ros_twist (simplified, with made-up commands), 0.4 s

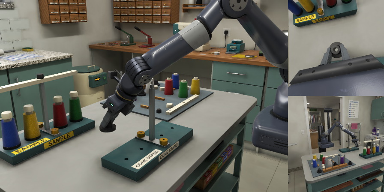R 563 442 915, 56 7 -83, 13 -99 0, 30. Base. Camera -34 1047 1274, 56 -77 -31, -81 -59 -1

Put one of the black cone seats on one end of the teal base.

twist: {linear: {x: -0.224, y: 0.095, z: -0.010}, angular: {x: -0.01, y: 0.00, z: 0.17}}
gripper: {position: 0.000}
cmd_vel: {linear: {x: 0.000, y: 0.000}, angular: {z: 0.000}}
